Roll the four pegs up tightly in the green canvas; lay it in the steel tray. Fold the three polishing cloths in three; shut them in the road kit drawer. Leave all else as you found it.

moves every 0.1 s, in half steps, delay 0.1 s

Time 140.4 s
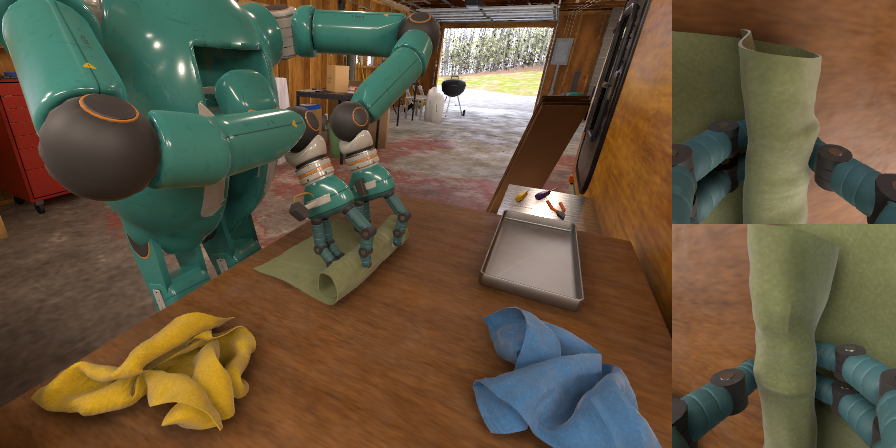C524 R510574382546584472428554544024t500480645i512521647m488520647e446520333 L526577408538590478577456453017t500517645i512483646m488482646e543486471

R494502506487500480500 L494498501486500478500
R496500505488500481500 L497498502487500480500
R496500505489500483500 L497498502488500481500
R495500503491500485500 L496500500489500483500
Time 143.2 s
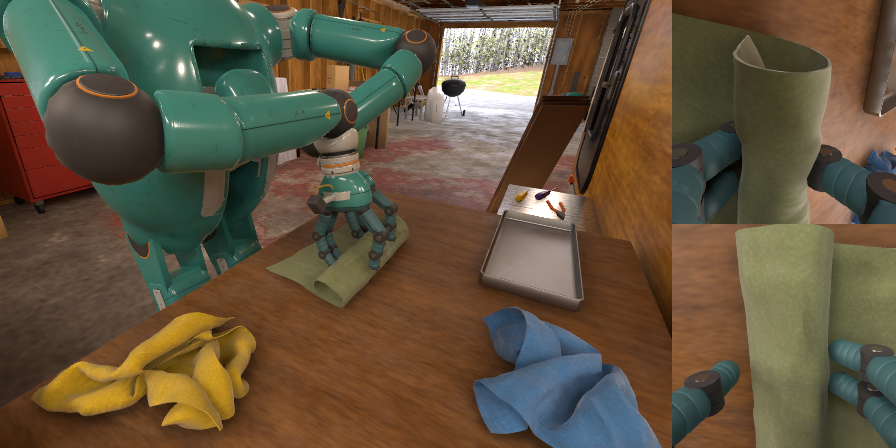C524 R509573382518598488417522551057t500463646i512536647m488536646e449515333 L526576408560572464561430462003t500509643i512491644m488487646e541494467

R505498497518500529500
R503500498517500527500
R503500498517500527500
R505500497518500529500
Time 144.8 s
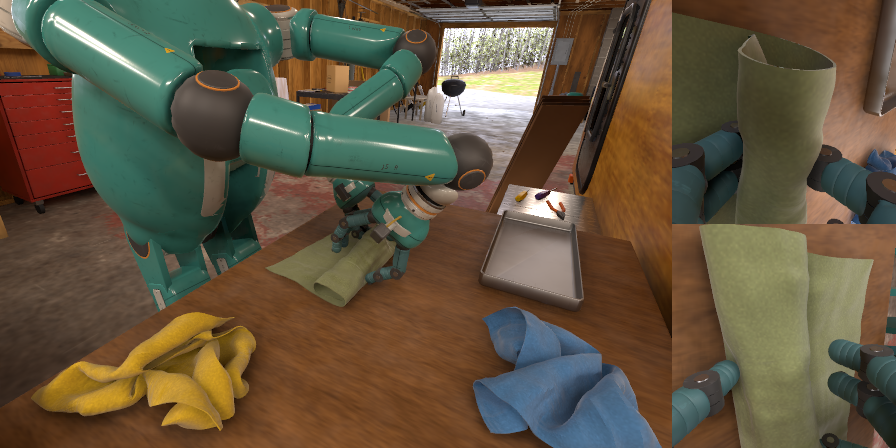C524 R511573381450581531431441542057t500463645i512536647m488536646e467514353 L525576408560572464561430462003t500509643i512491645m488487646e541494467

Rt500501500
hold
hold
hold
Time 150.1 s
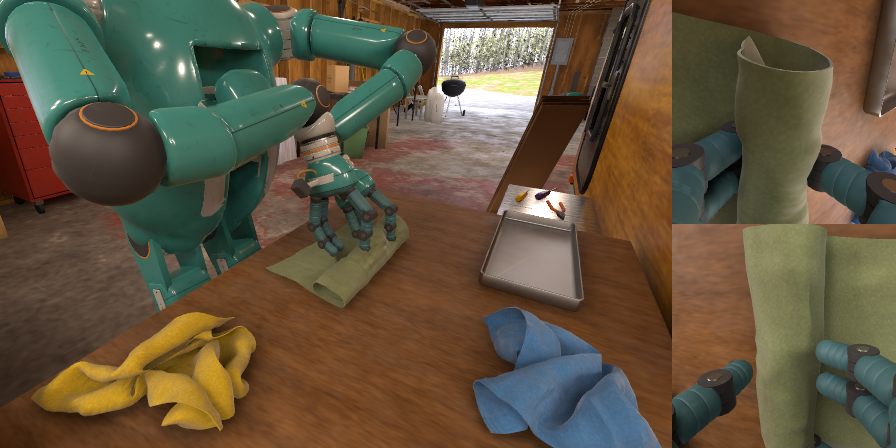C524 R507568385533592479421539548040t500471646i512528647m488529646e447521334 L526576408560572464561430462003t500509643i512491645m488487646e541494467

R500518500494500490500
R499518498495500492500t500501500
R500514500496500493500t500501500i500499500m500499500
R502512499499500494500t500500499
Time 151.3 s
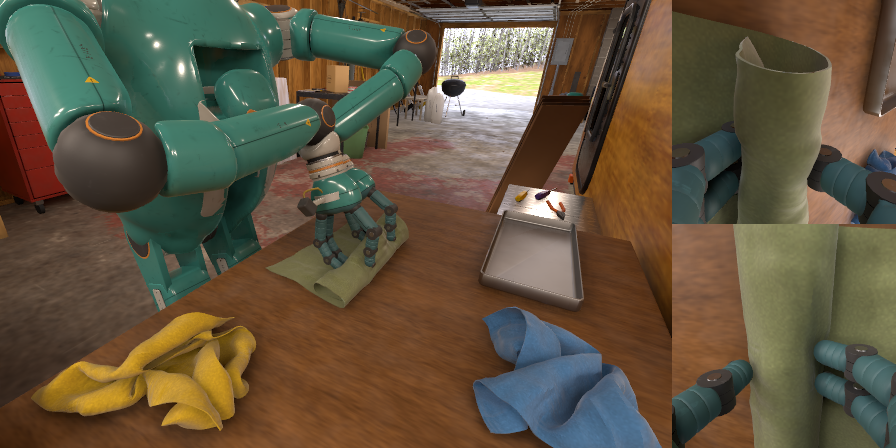C524 R510574384533592479421539548039t500471646i512527647m488528646e447523335 L526576408560572464561430463003t500509643i512491645m488487646e541494467

R507504496516500525500
R505504497514500522500 Lm500510497
R505506497513500520500
R505506497513500520500m500500501
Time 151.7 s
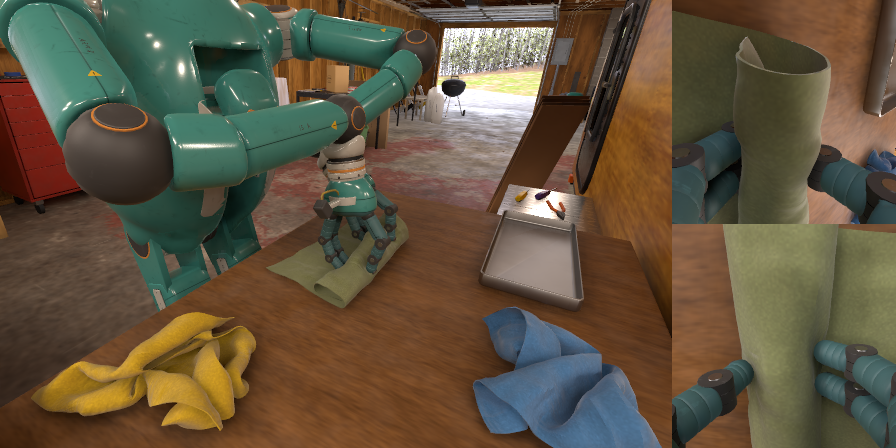C524 R510575383515598490416518551039t500472646i512527647m488528646e449521336 L526576408560572464561430463003t500509643i512491645m488487646e541494467

R503506498514500522500 Lt500491496
R502508499514500522500t500499500
R502512499512500519500m500498500
R499514498509500515500
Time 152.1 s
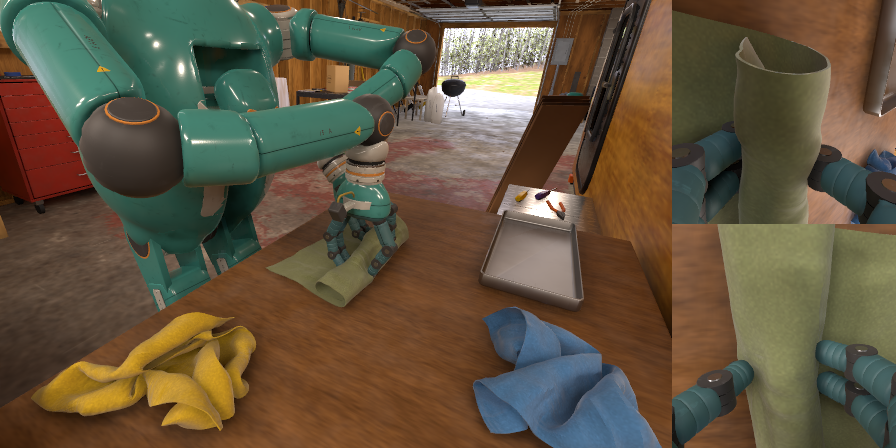C524 R511575383498600501415498552039t500472645i512527647m488529647e452520338 L526576408560572464561430463003t500509643i512491645m488487646e541494467

R497514499505500511500t500499501
R496514500501500506500m500497499
Rt500500501i500498500m500495499
Rt500504500i500495499m500493498
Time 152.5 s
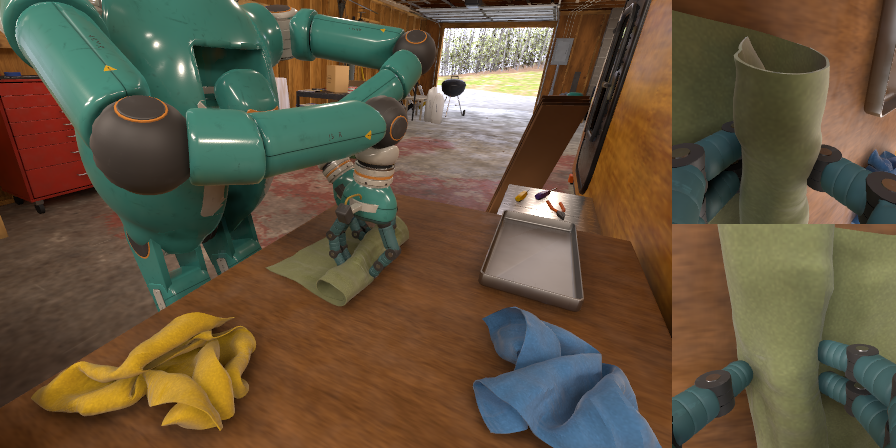C524 R512576383494600504415492552040t500471644i512528647m488529647e453520339 L526576408560572464561430462003t500509643i512491645m488488646e541494467

Rt500508499i500492498m500490498
Rt500511498i500490497m500488497
Rt500510498i500490497m500488497
Rm500488497 Lt500490496m500510496
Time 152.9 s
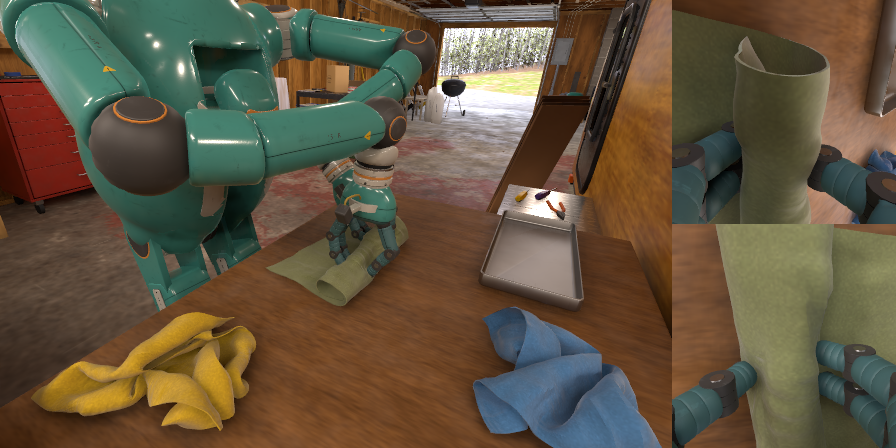C524 R512576383494600504415492552035t500475643i512526646m488528647e453520339 L525576408560572464561430462003t500509643i512491645m488488646e541494467

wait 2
R496506500500500500500t500511498i500489497m500487497 Li500507497
R494500501497500495500
R492500503493500493500t500510498i500489498m500487497
R492500503493502493500t500511497i500489497m500487496
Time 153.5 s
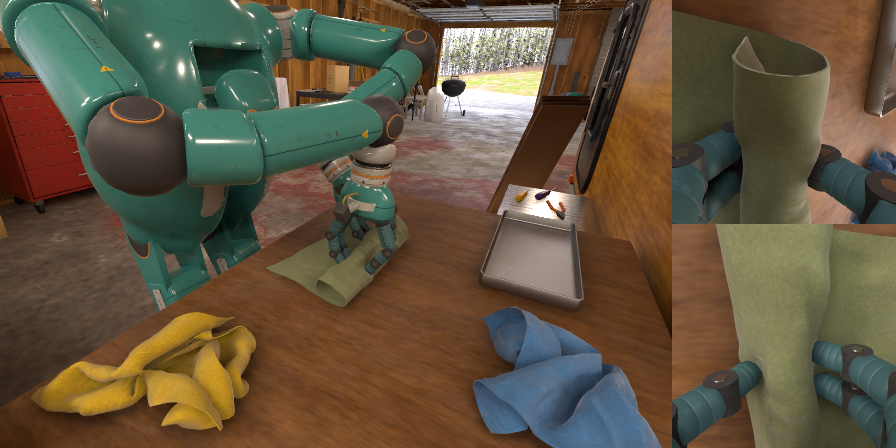C524 R511575383496600503415495552031t500476644i512524646m488525647e452520338 L525576408560572464561430462003t500509643i512491645m488488646e541494467

R492500503497502495500t500512497m500487497
R494500501499500498500t500513496i500490497
Rt500514496
Rm500489497
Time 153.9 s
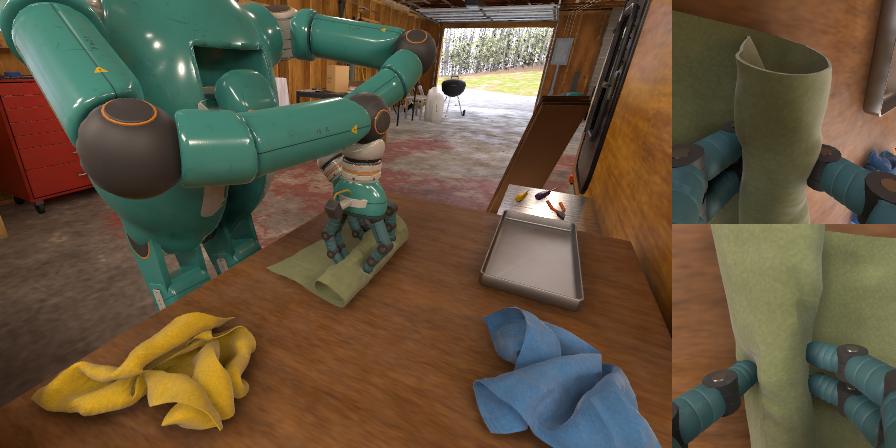C524 R510575384500600500415500552030t500475645i512521645m488522646e451520337 L526576408560572464561430462002t500509643i512491645m488488646e541494467

Ri500491498
hold
Rm500489497
Rt500515495i500490497
Li500507498
L499500498502500503500t500500499i500497500m500501499
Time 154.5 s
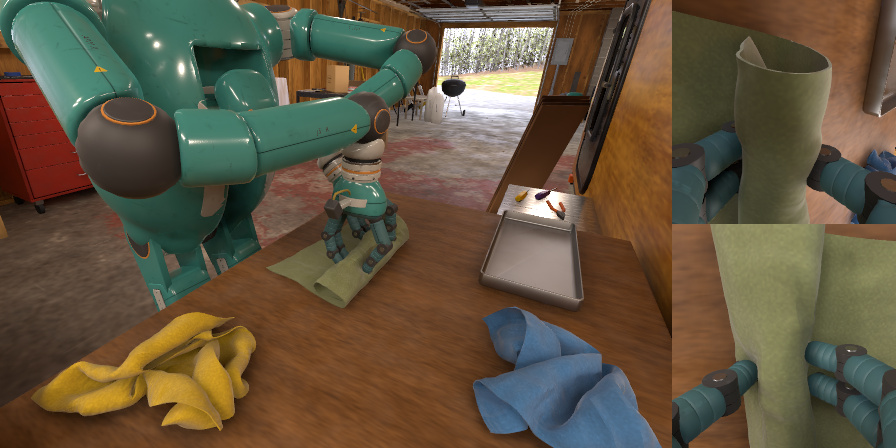C524 R510575384500600500415500552030t500475645i512521646m488522646e451520337 L526576408560572464561430462002t500509643i512491645m488488646e541494467

L499502498503500505500t500519502i500480502m500484501
L500500500503500508500t500529503i500472502m500473501
Rm500489497 L498500501503500508500t500531501i500471501m500472500
Rt500513496i500493498m500490497 L497500502504500507500t500519500i500482500m500476499
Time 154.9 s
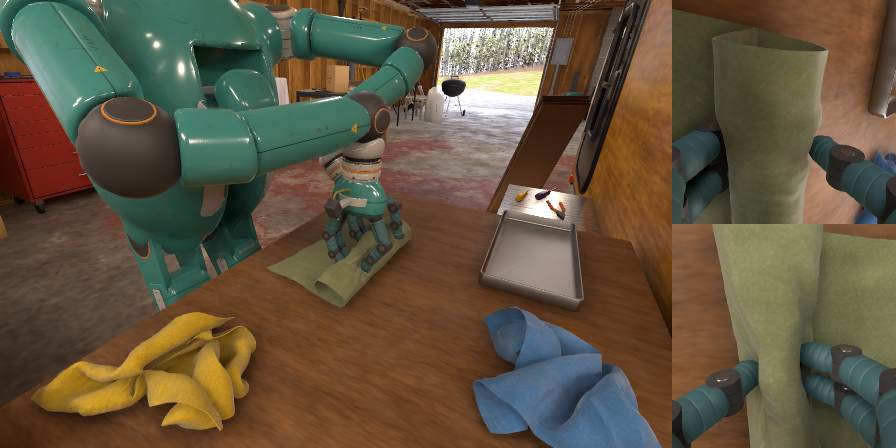C524 R510575384500600500415500552024t500478644i512517645m488520646e451520337 L526576408557574465564433462041t500530646i512473647m488472647e541493468

Rt500513496m500489497 L495506503504500507500i500484500m500479499
L496508505504500507500t500502500i500485500m500480499
Rt500513496i500494499 L494506506504502507500i500484500m500480499
Ri500494499 L494506506504502507500i500484500m500480499
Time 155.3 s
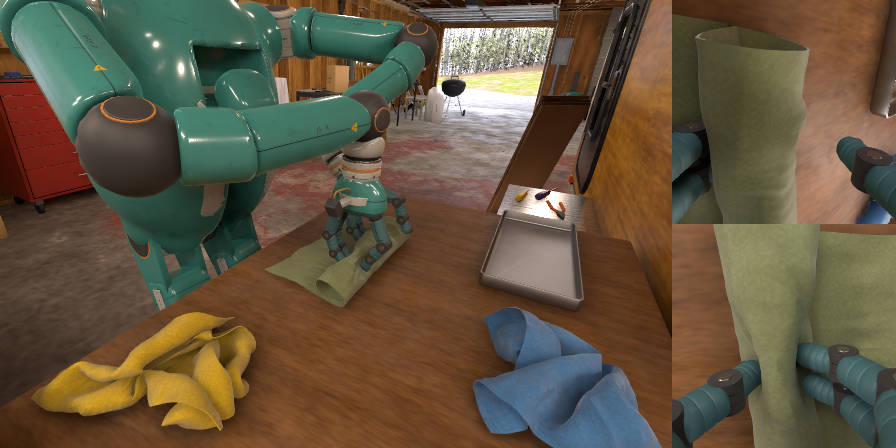C524 R510574384500600500415500552021t500479644i512515644m488519645e451520337 L526575408554577467566437460063t500543646i512464646m488463645e542491469

Rt500510497i500493498m500492498 L494508506505500508500i500485500m500481500
Rt500510497i500492498 L496508505507500507500i500486501
Ri500491498m500492498 L496508505508500509500i500487501
Rt500510496 L497510507509500511500i500488501
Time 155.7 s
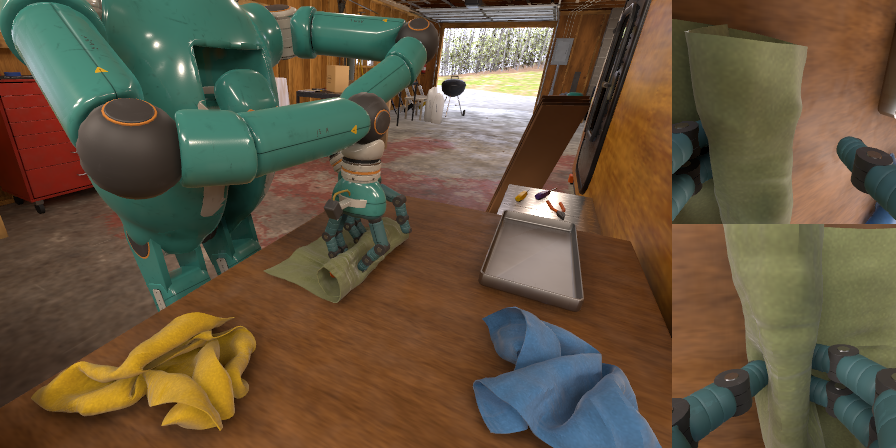C524 R510575384500600500415500552015t500483644i512516645m488515645e451520337 L525574408550581469569442458069t500543646i512458646m488457645e542489470

Rt500511496m500491498 L497510507509500511500m500486500e501488502
Ri500491497 L497510507508500514500e501486502
L499510506509500515500m500488501
Ri500490497 L499510506512500516500m500490501
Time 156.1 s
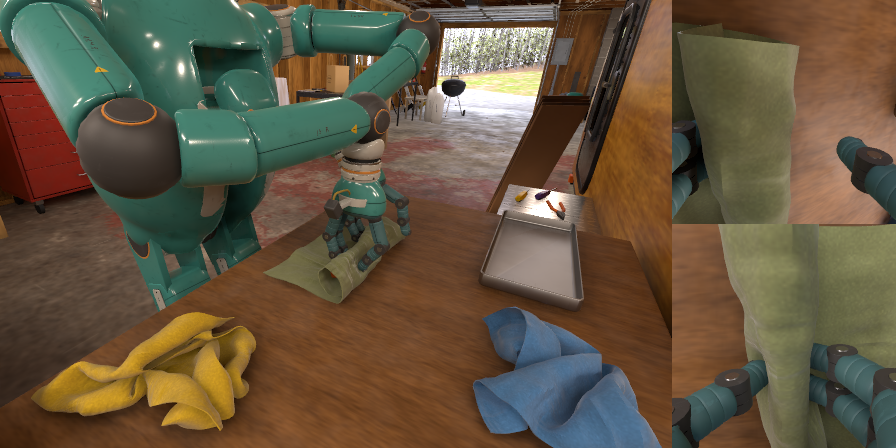C524 R510575384500600500415500552015t500483644i512515646m488515645e451520337 L525574408543586473574449455071t500543646i512456647m488454646e542485471

R502502499m500490497 L499508506513500518500i500493500
Rt500512496 L500510504515500521500i500495500m500492500
L502510503515500524500i500497500m500494500
L503510501515500524500i500499500m500496500
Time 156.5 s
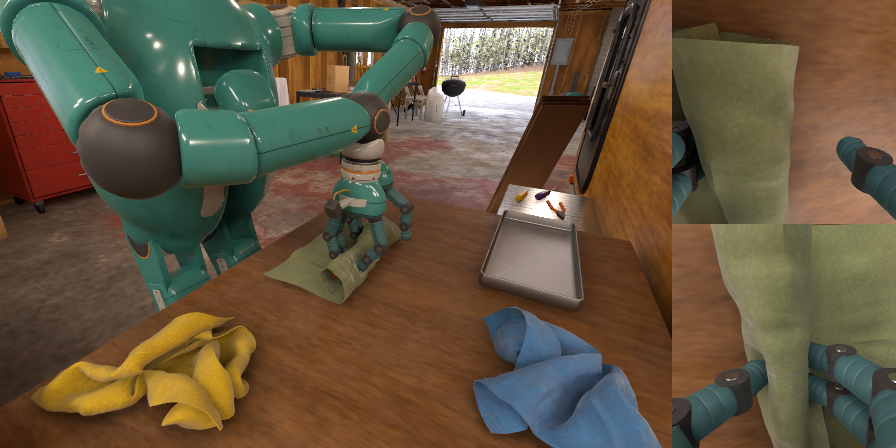C524 R510575384500600500415500552015t500483644i512515646m488515646e451520337 L525575409529594483581466451075t500543646i512451647m488451647e543483472

L504510500515500524500i500502500m500498500
Rt500511496m500490497 L505510497516502525500i500506500m500500499
Rt500510496i500491497m500491497 L505510497516500525500i500507500m500503499
Rt500508497i500493498m500493498 L505508497515500524500m500507500e495506489
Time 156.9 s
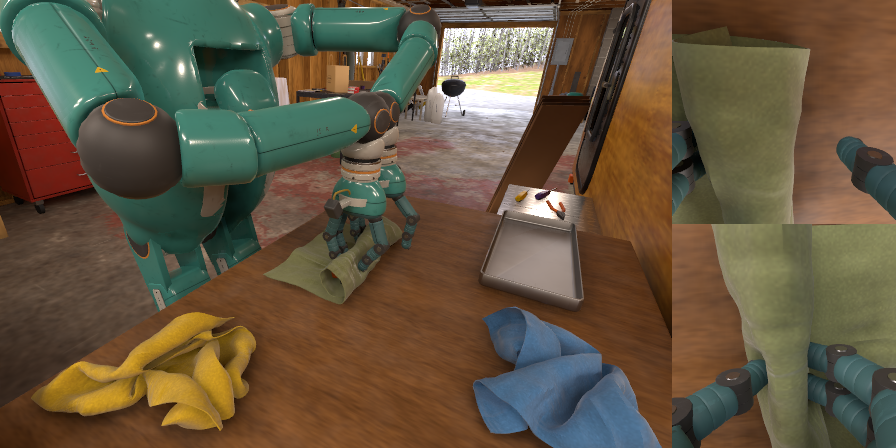C524 R510575384500600500415500552015t500483645i512515646m488515646e451520337 L525577409511599494585488448074t500543646i512454647m488450647e543482473

L504508495512500519500m500507500
L502504496506500510500
Rt500508497 Li500502500
hold
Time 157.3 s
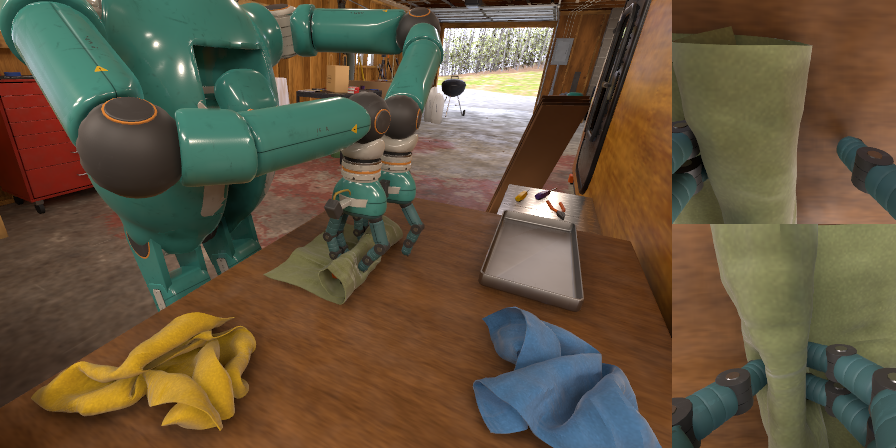C524 R510575384500600500415500552015t500483645i512515646m488515646e451520338 L525578408499600501586501448069t500543646i512457647m488457647e542484471

hold
Rt500507497i500494498
L501502502
L503504501
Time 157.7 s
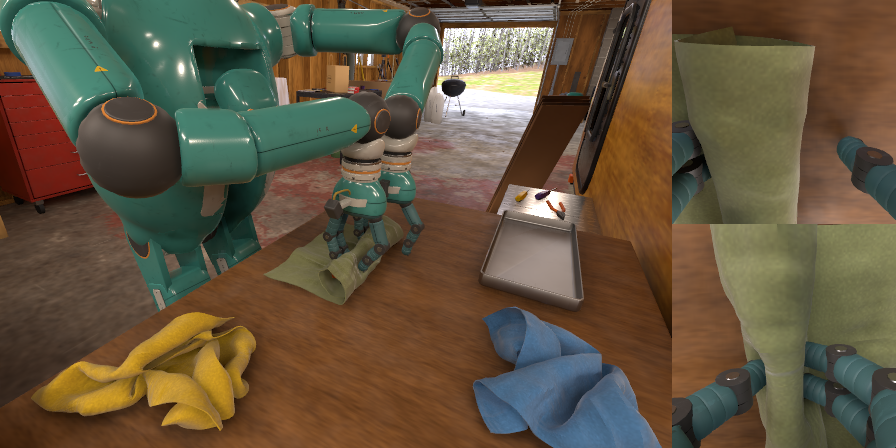C524 R510575384500600500415500552015t500483645i512515646m488515646e451520338 L525578408499600501586501448069t500543646i512458647m488457647e542484471

hold
hold
Rt500508497i500493498 L500500500
hold
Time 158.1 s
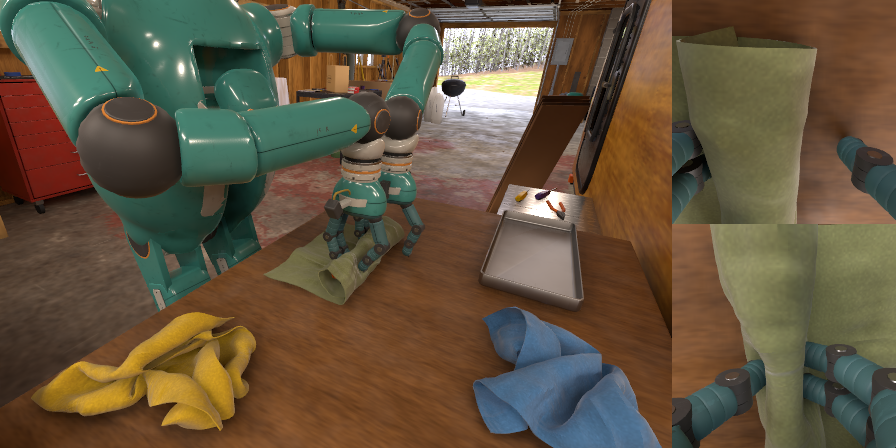C524 R510575384500600500415500552015t500483645i512515646m488514646e451520338 L526579408499600501586501448069t500543646i512458647m488457647e542484471

hold
Rt500502499i500500499m500500499
R499502498t500491501i500511501m500511501
Rt500483501i500518501m500518501
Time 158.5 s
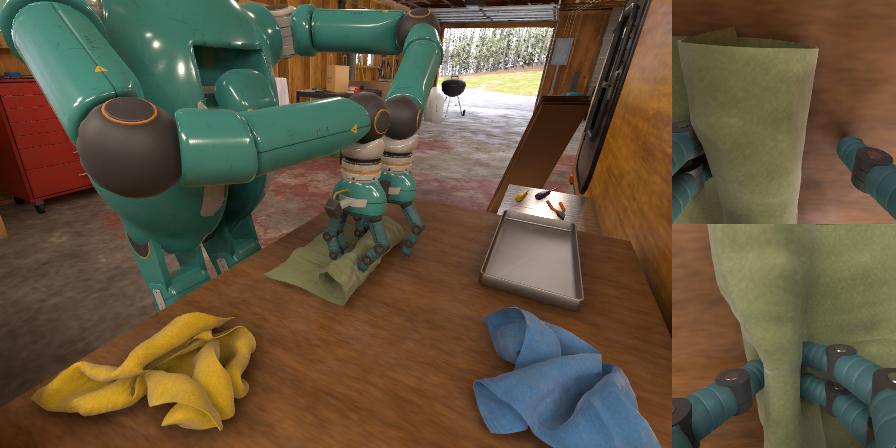C524 R510575384500600500415500552015t500483644i512515646m488515646e451520338 L526579408500600501586501448069t500543646i512458647m488457647e542484471

Rt500482501i500517501m500518501
Rt500489500m500511500
hold
hold
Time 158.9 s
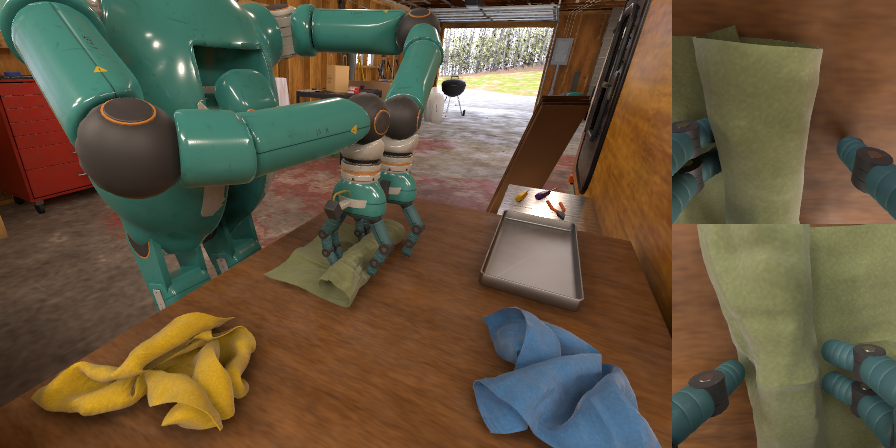C524 R510575384500600500415500552051t500465645i512533647m488533647e451520337 L526579408500600501586501448069t500543646i512458647m488457647e542484471

hold
hold
R501500497
hold
R500500496
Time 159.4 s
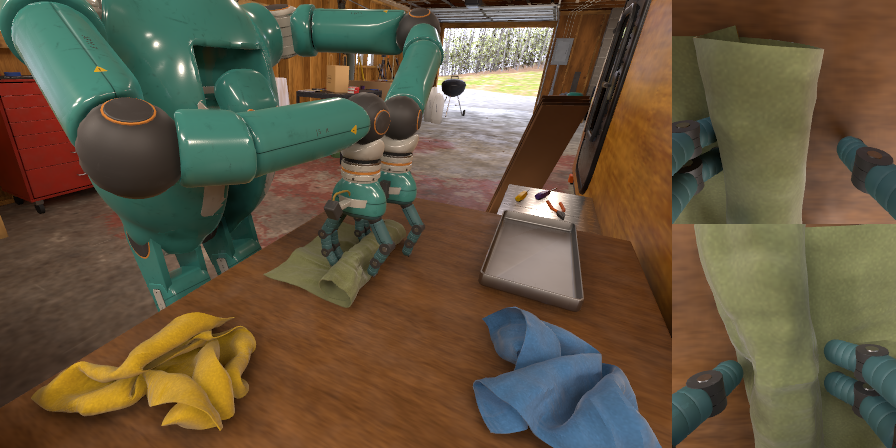C524 R510575383500600500415500552052t500465645i512534647m488534647e451520337 L526579408500600501586501448069t500543646i512458647m488457647e542484471

hold
R498502497
R498502497
R500502496
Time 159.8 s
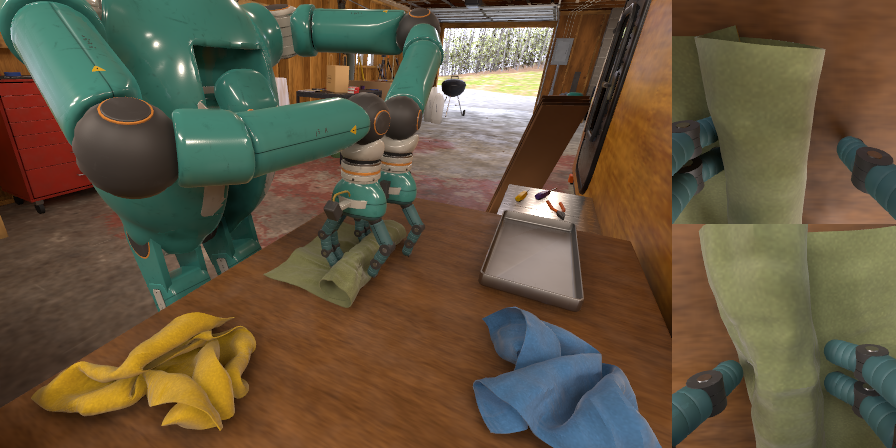C524 R510575383500600500415500552052t500465645i512534647m488534647e450520337 L526579408499600501586501448069t500543646i512458647m488457647e542484471

hold
R501504497
R499506498
R500510500
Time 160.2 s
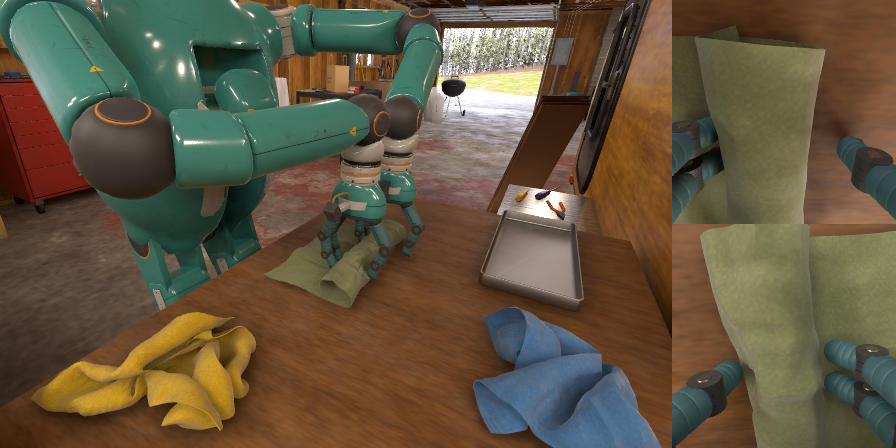C524 R510576382500600500415500552052t500465645i512534647m488534647e450520337 L526579408499600501586501448069t500543646i512458647m488457647e542484471

R500510500
R500510500
R500506500
hold
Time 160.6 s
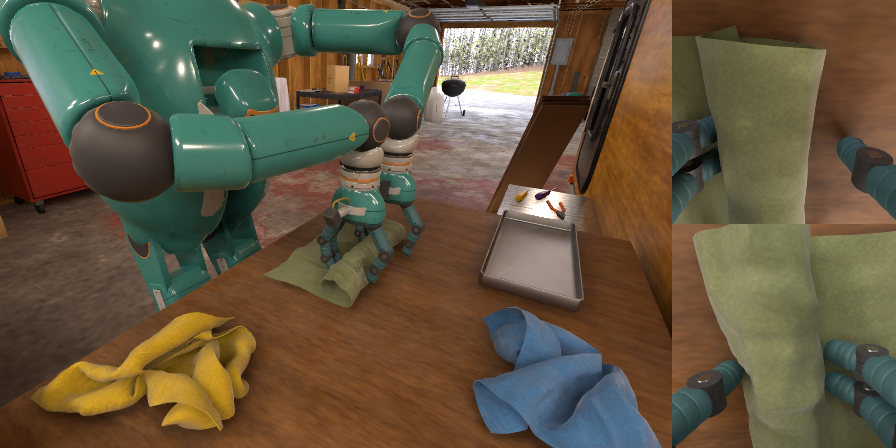C524 R509578382500600500415500552052t500465645i512534647m488534647e450521337 L526579408499600501586501448069t500543646i512458647m488457647e542484471

hold
L498502501t500499500m500501500
L498504501499500498500t500495500i500504500m500504500
L497504502i500505500m500505500
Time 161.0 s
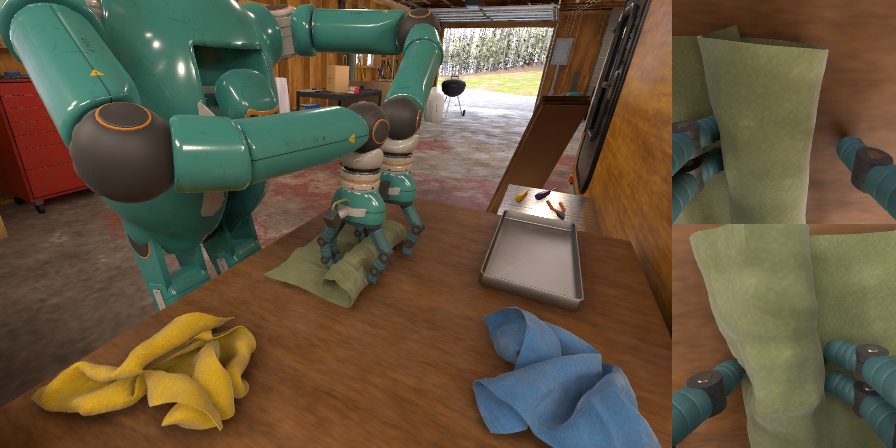C524 R509578382500600500415500552052t500465645i512534647m488534647e450521337 L525579408500600501586501448068t500543646i512458647m488458647e542484471

Rt500503500i500498500m500497500 L497502502t500495500i500505500m500505500
Rt500504500i500497500 L495502503t500495500i500505500m500505500
R498502501t500508499i500494499m500494499 L495502503t500495500i500505500m500505500
Rt500510498i500491498m500492498 L495500503t500495500i500505500m500505500
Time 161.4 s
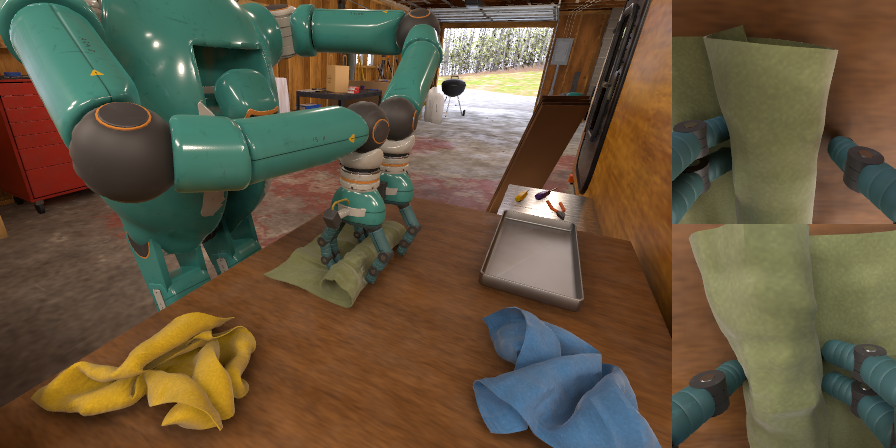C524 R509578382500600500415500552047t500467645i512532647m488532647e450521337 L524579409500600500586500448056t500536646i512464647m488463647e542484471

R498500501t500510498i500491499m500492499 L495500503t500495500i500505500m500505500
Rt500508498i500493499m500493499 L497500502t500495500i500505500m500505500
R497500502t500507499i500494500m500494500 L497500502t500495500i500505500m500505500
R497500502t500506499i500495499m500494499 L497502502t500495500i500506500m500505500
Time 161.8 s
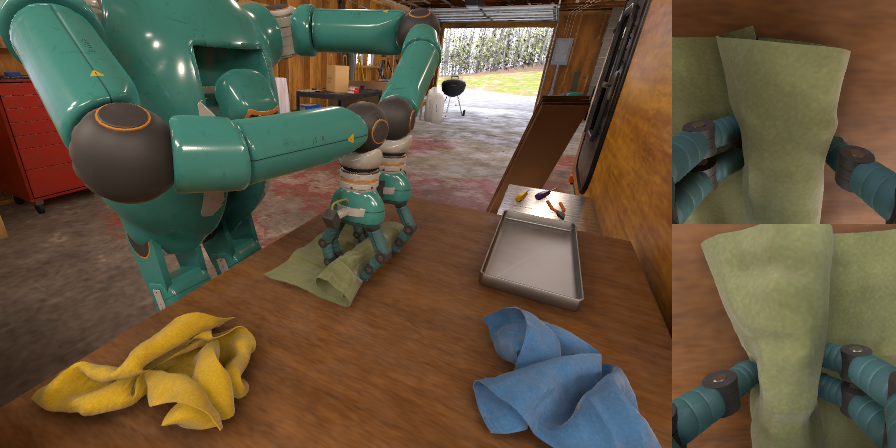C524 R509578382500600500415500552031t500476644i512523645m488524645e450521337 L523579409500600500586500448045t500531646i512469647m488468647e542484471

Rt500507499i500495499 L497502502t500492500i500509500m500509500
R498502501i500495499m500494499 L495500503t500489500i500513500m500512500
R498502501 Lt500494500m500512500
R498502501t500507498i500494499 Lt500498499i500502499m500506499
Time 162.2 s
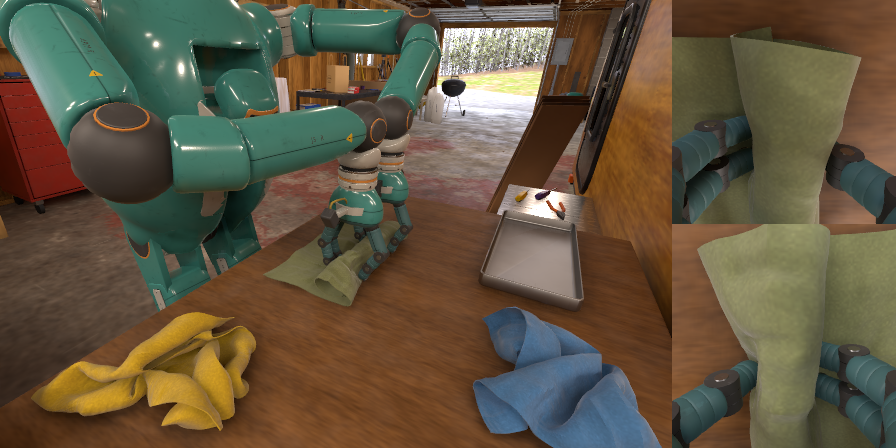C524 R509578382500600500415500552029t500477644i512522646m488523646e449521337 L523579410500600500586500448033t500526647i512475648m488476648e542484471

Rm500494499 Lt500494498i500505498m500504498
Lt500490497i500507498m500506498
Rm500494499 L500502500t500486496i500510497m500509497
Lt500484495i500512497m500511497
Rt500508498
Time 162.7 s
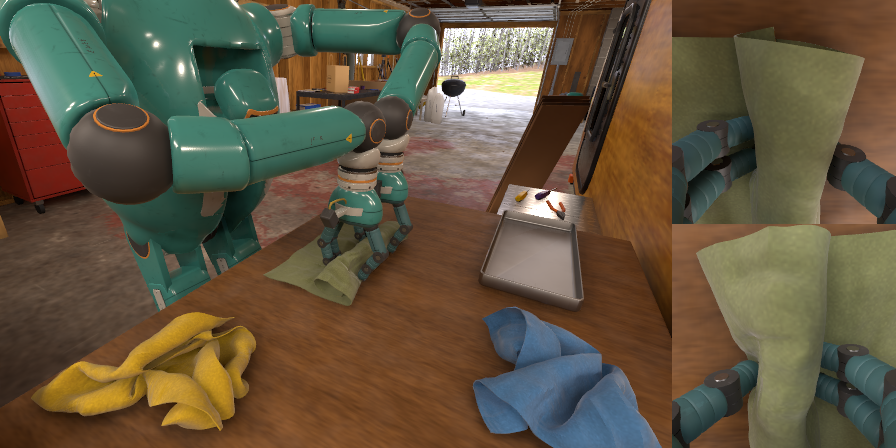C524 R508578382500600500415500552029t500477644i512522646m488523646e449521337 L522579410500600500586500448033t500526646i512476647m488477647e542484471

R500500500t500510498i500492498m500492498 Lt500483495i500513497m500512497
R500498500t500513496i500490497m500490497 L501500502t500480494i500515496m500514496
R502496499i500489497m500489497 L503496501t500480493i500516495
R502494499t500514496 L503494498m500515495
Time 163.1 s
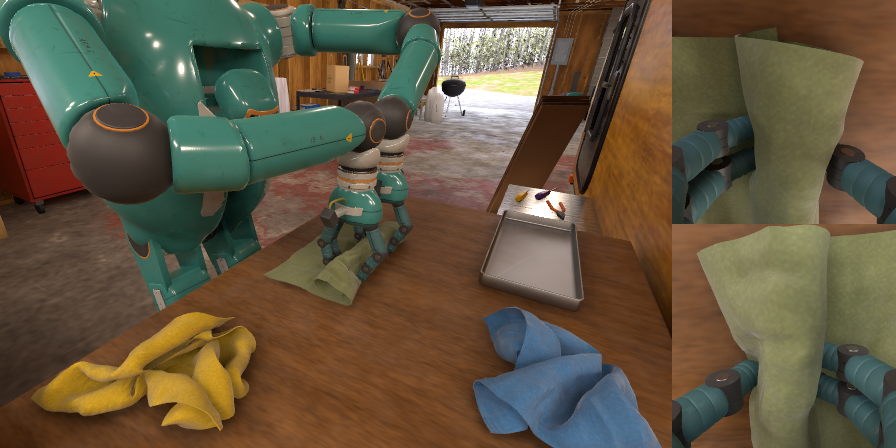C524 R508578382500600500415500552028t500477645i512522646m488523646e449521337 L522579410500600500585500448032t500526646i512476647m488477647e542484472

R503494498 L505494497
R505496497m500489497 L507494496
R507498496t500514495i500489497m500489497 L510496494
R510504494t500507498i500493499m500493499 L514500492
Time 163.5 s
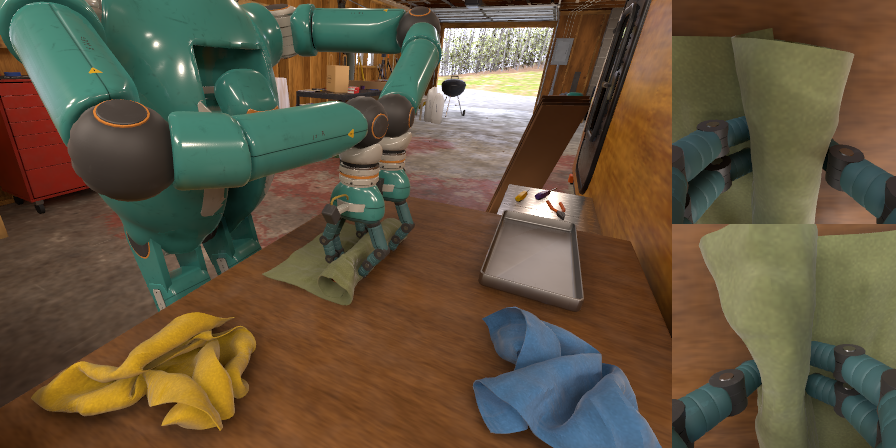C524 R509576382500600500415500552023t500480644i512520646m488520645e450520337 L523578410500600500585500448031t500525646i512476647m488477647e542483472

R515504491t500503500i500497500m500497500 L519500488
R519504488t500501500m500498500 L522498486
R519504486t500503499m500497500 L522500486t500482494m500514496
R521506485 L524502485t500488496i500510497m500510497
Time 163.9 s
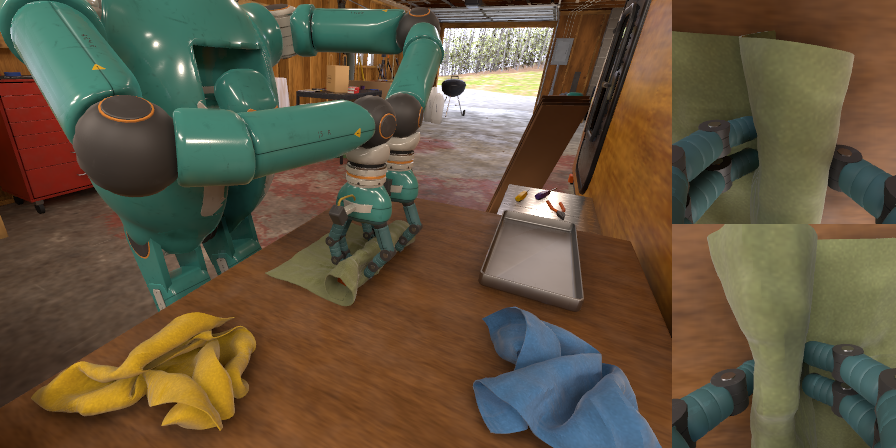C524 R511576381500600500415500552022t500480645i512519646m488519646e451520337 L526578408500600500586500448029t500523645i512477647m488477647e542484471

R524506485t500504499 L524500485t500492498i500507498m500507498
R524504485 L524500485t500493498
R519504486 L520502487
R516506488 L517500489
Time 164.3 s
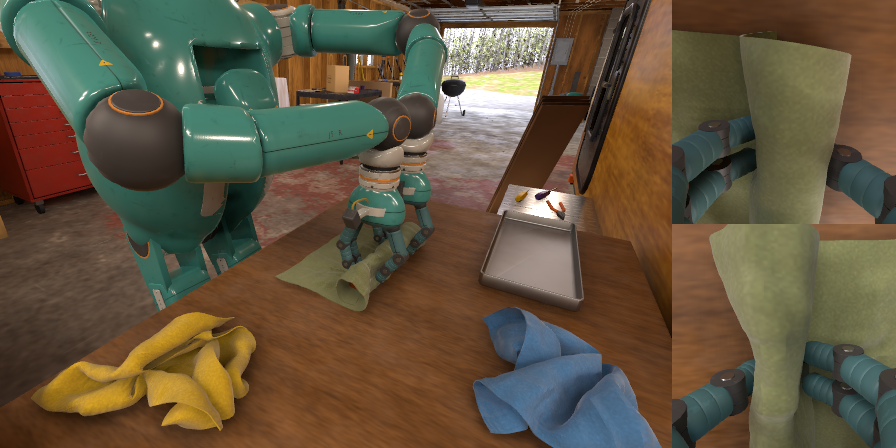C524 R517576378499600500415499552022t500480645i512519646m488519646e453518338 L532578404500600500586500448029t500523645i512477647m488477647e542485469

R514506492 L514500492
hold
L503502498
hold
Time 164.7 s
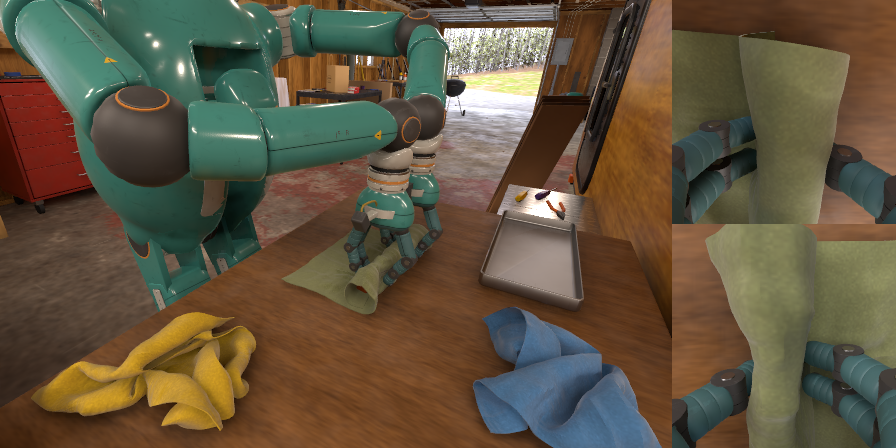C524 R519576376499600500415499552022t500480645i512519646m488519646e454518339 L535578403500600500586500448029t500523645i512478647m488477647e541485468

hold
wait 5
R502500499
hold
Ri500496499 Li500506499
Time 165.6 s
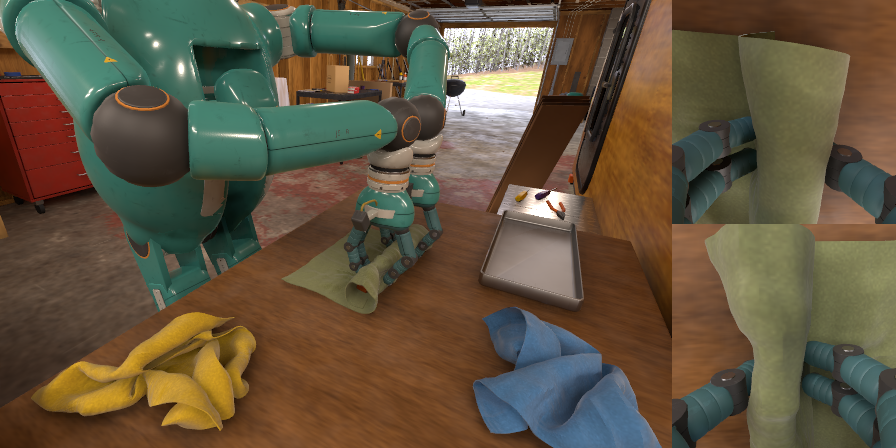C524 R519576376499600500415500552022t500480645i512519646m488519646e454518339 L535578403500600500586500448029t500523645i512478647m488477647e541486468

hold
R500500500
hold
Rt500505499i500495499m500496499
hold
Rt500506498i500494498m500495499
R502504499t500504498i500496498m500497499 Lt500494499i500505499m500505499
R502506499t500497500i500503500m500504500 L500500500t500500499i500499499m500500499
Rt500489501i500511501m500512501 Lt500507500i500493500m500493500
R500504500501500502500t500487501i500513501m500513501 L502498499501500502500t500509500i500491500m500491500
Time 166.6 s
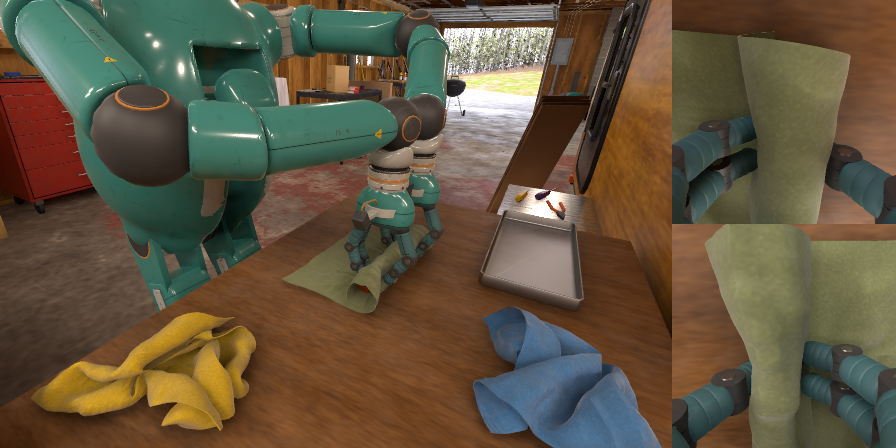C524 R519576376500600500415500552022t500480645i512519646m488519646e454518339 L535578403500600500586500448030t500524646i512477647m488477647e542485468

R500498500t500489500i500511500m500511500 L502496499t500509500i500492500m500492500
R500494500502500503500i500506500m500505500 L499494498502500503500t500505500i500496500m500496500
R500486500501500502500t500498500i500502500 L497486499501500502500t500502500
R498474501499500498500 L500474500499500498500
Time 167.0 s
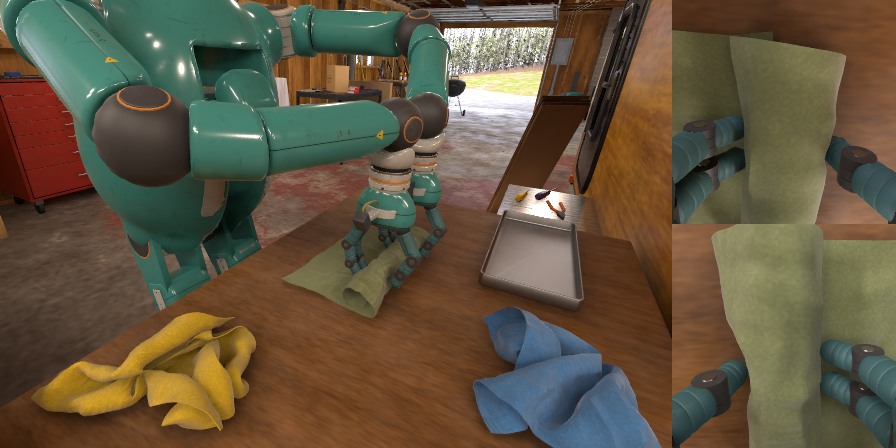C524 R519575376498600501415498552048t500467645i512532647m488532646e454517339 L535577403499600501586502448048t500533645i512468647m488468647e541485468

R498458501497500495500 L500458500497500495500
R498444501496500493500 L497444502496500493500
R498446501496500493500t500508500i500491500m500492500 L497444502495500492500t500492500i500508500m500509500
R497458502495500492500t500512500i500488500m500488500 L497458502495500492500t500488500i500512500m500512500
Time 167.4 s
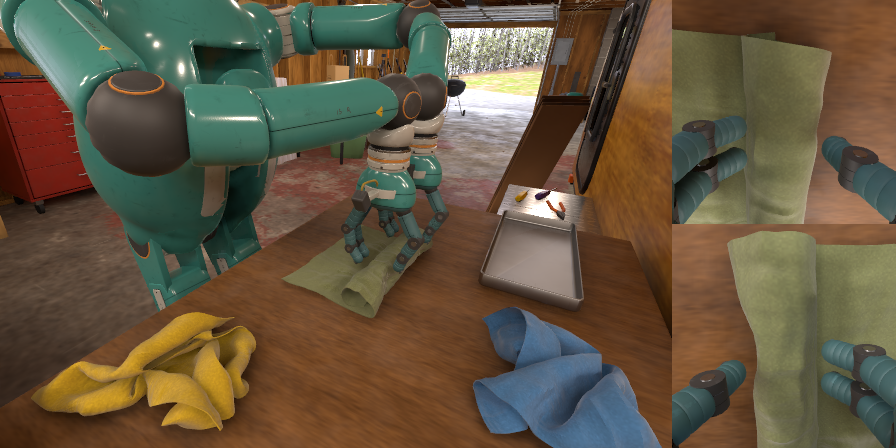C524 R519568376501600499415501552048t500467645i512532647m488532647e454514337 L535570402501600500586499448048t500533645i512468647m488468647e542479471

R486476508495500492500t500512500i500488500m500488500 L486476508495500492500t500488500i500512500m500513500
R469488519494500490500t500502500i500498500m500499500 L469488519495500492500t500498500i500502500m500502500
R458496526494500490500t500507498i500494498m500495498 L458496526495500492500t500493498i500505498m500506498
R454498528496500493500t500501500i500499500m500499500 L454500528495500492500t500499500i500501500m500502500
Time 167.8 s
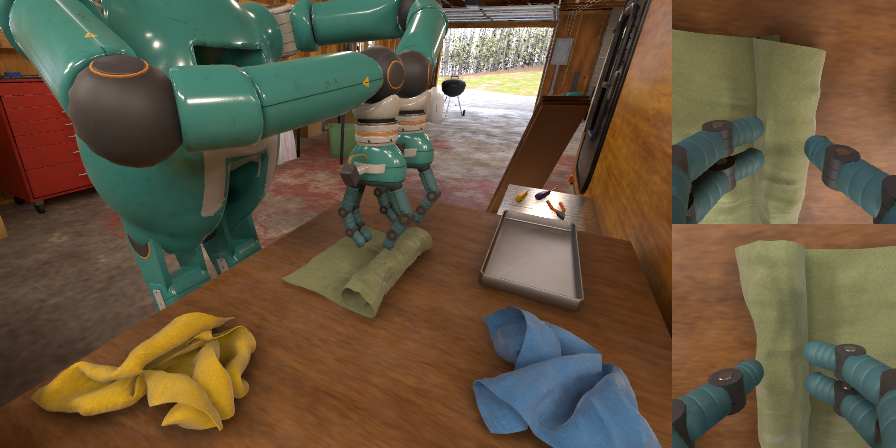C524 R516560378509599495415510552026t500478646i512521647m488521647e453512334 L531561405509599495585490448025t500522645i512479647m488480647e542474474

R461508524498500497500t500507498i500494499m500494499 L461510524t500493499i500506499m500506499
R471526518t500510497i500492498m500492498 L471526518t500490497i500508498m500508498e500506496
R481542512t500499500i500500501m500501500 L481542512t500500501i500500501m500501500
R486548508501500502500t500502500i500497500m500498500 L488548507501500502500t500497499i500503499m500503499
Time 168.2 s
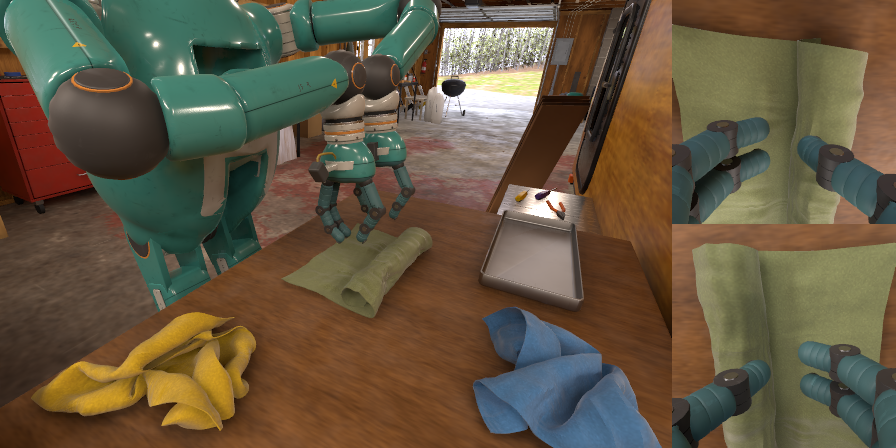C524 R508561383513599492416515552018t500483644i512517646m488518646e449515333 L524563409513599492585485449017t500517645i512483646m488484646e542473475

R492548505502500503500t500496502i500503501m500502501 L493548504502500503500t500504502i500498501m500496501
R498542501503500505500t500502500i500498499m500499500 L498542501503500505500t500503501m500497501
R502534499503500505500t500497501i500502500m500501501 L502536499503500505500i500498501
R503526498503500505500t500498501i500502501 L503528498503500505500
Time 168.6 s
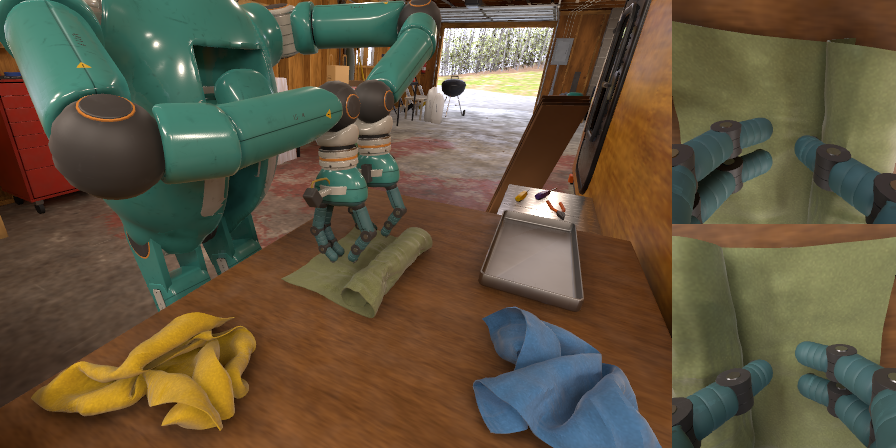C524 R506573384510599494415512552015t500484644i512515646m488516646e448520334 L521574411511599494585488449015t500516645i512484646m488484646e543480473

R502518499i500502501 L502518499
hold
hold
hold
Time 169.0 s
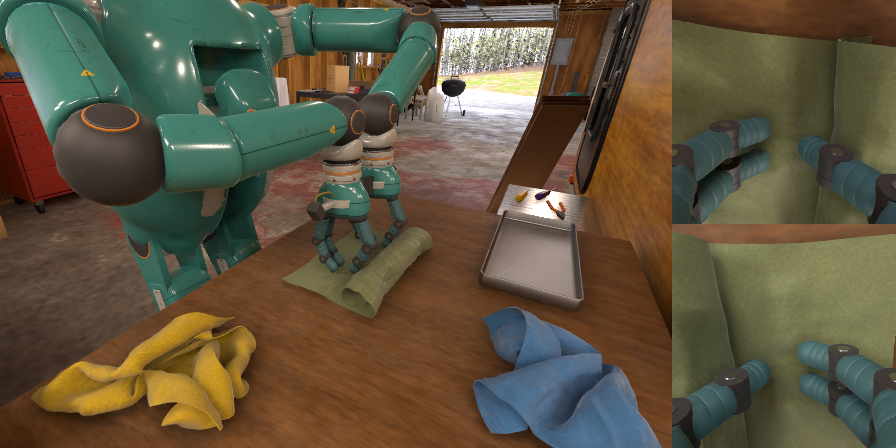C524 R506576384508600495415509552018t500482645i512517647m488517646e447521335 L522578411508600495585490449017t500518645i512483646m488483646e543483473

hold
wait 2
L500498500
hold
hold
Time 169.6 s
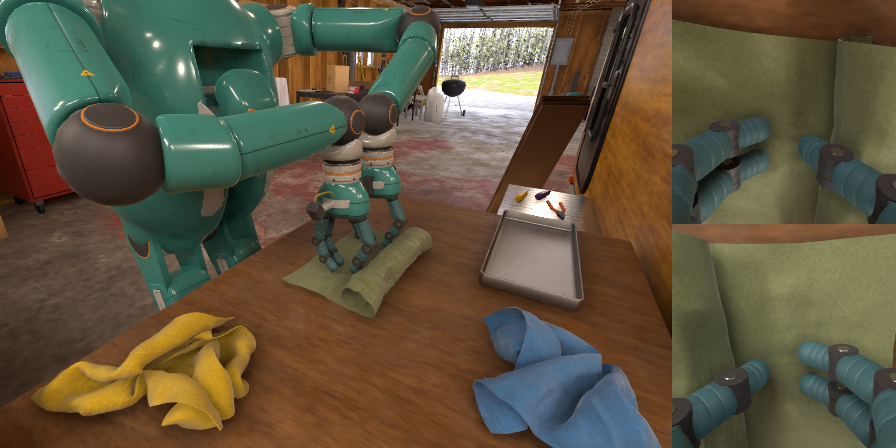C524 R506576384508600495415509552018t500482645i512517647m488517646e447521335 L522578411509600495585490449018t500518645i512483646m488483646e543483473

hold
R503500498 L503500498
R507500496 L507500496
R510500494 L510502494
R512502493 L512502493
